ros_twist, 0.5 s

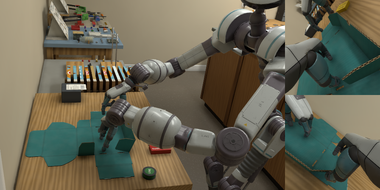R 720 -153 862, 15 2 -99, 98 15 15, 43, tips 21 14 153, 22 101 155, 8 54 92. L 789 54 823, 27 1 -96, -3 100 0, 43, tips 21 -14 153, 22 -101 154, 8 -54 93. Base. Camera 949 1169 1610, -25 -87 -43, -97 24 9

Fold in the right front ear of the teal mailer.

right_twist: {linear: {x: 0.034, y: 0.117, z: 0.009}, angular: {x: -0.03, y: 0.33, z: -0.21}}
right_gripper: {position: 0.042}
right_thumb: {thumb_x: 0.000, thumb_y: 0.000, thumb_z: 0.000}
right_index: {index_x: 0.000, index_y: 0.000, index_z: 0.000}
right_middle: {middle_x: 0.000, middle_y: 0.000, middle_z: 0.000}
left_twist: {linear: {x: 0.000, y: 0.000, z: -0.001}, angular: {x: 0.00, y: 0.00, z: 0.00}}
left_gripper: {position: 0.039}
left_thumb: {thumb_x: 0.001, thumb_y: -0.002, thumb_z: -0.001}
left_index: {index_x: 0.000, index_y: 0.000, index_z: 0.000}
left_middle: {middle_x: 0.000, middle_y: 0.000, middle_z: 0.000}
cmd_vel: {linear: {x: 0.000, y: 0.000}, angular: {z: 0.000}}
